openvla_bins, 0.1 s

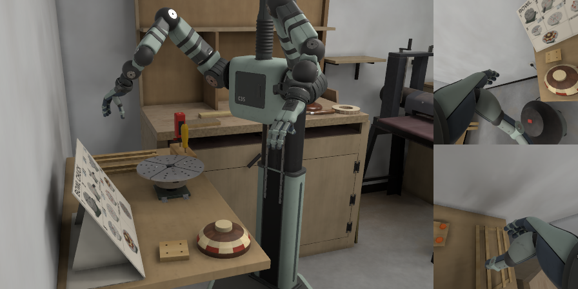R -395 -114 1540, 2 94 34, -89 -14 44, 70, tips 13 -2 105, 18 80 106, 3 80 105, -11 81 102. L 177 -5 1079, 0 95 32, 55 -26 79, 81, tips 13 31 88, 18 -110 90, 4 -111 90, -11 -111 88. Base. Camera 654, 1 -95 -32

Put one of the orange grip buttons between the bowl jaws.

128 128 128 128 128 128 220 128 128 128 128 128 128 128 128 128 128 128 128 128 128 128 128 128 128 255 128 128 128 128 128 128 128 128 128 128 128 128 129 115 138
